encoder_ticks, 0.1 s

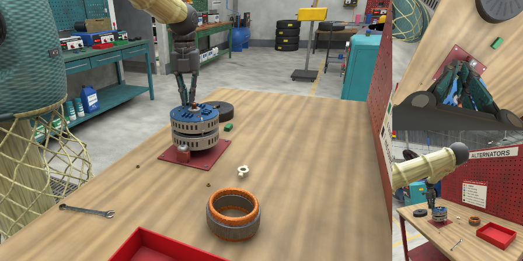R joints 117 37 53 111 -76 -65 -24, 692 -132 152, 1 0 -100, 100 -4 1, 9. Torso joints 701. Camera 802 -954 424, -10 90 -42, 100 9 -4
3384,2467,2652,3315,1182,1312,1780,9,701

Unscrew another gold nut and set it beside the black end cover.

3368,2480,2674,3320,1175,1292,1483,6,701
